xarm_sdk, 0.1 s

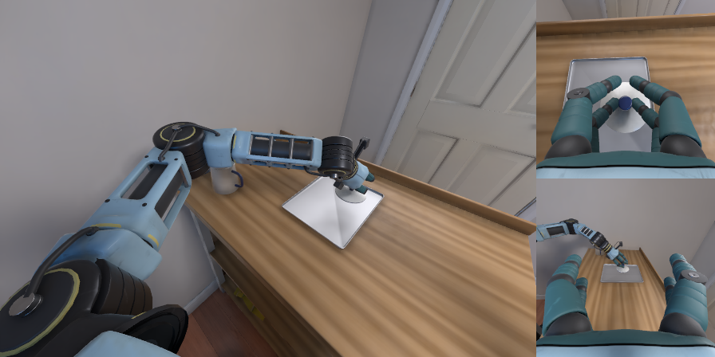R 497 -325 361, 29 95 -7, 95 -28 11, 112, tips 19 -66 131, 19 66 131, -19 66 131, -19 -66 131. L 633 79 118, 72 -19 -67, -25 -97 0, 9, tips 19 12 131, 19 -13 131, -19 -16 133, -19 15 133. Base. Head 34 38. Camera 126 47 468, 65 44 -62, 56 -83 0
right.set_servo_cartesian([497.5, -325.2, 361.3, 122.8, -82.7, 130.6])
right.set_gripper_position(850)
right.move_thumb(18.6, -65.8, 131.2)
right.move_index(18.6, 65.7, 131.2)
right.move_middle(-18.6, 65.7, 131.2)
right.move_ring(-18.6, -65.7, 131.2)
left.set_servo_cartesian([632.5, 79.0, 117.8, 179.9, -48.1, -14.4])
left.set_gripper_position(70)
left.move_thumb(18.6, 12.3, 131.2)
left.move_index(18.6, -13.1, 131.2)
left.move_middle(-18.6, -16.1, 133.0)
left.move_ring(-18.6, 15.4, 132.8)
base.move(0.0, 0.0, 0.0)
head.move(34.2, 38.0)

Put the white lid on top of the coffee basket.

right.set_servo_cartesian([497.4, -324.6, 361.5, 122.9, -82.6, 130.4])
left.set_servo_cartesian([628.9, 90.6, 134.9, 179.8, -48.0, -13.1])
left.set_gripper_position(69)
left.move_thumb(18.6, 12.0, 131.2)
left.move_index(18.6, -12.7, 131.1)
left.move_middle(-18.6, 2.6, 126.0)
left.move_ring(-18.6, -2.3, 126.3)
base.move(-0.2, 0.1, 0.0)
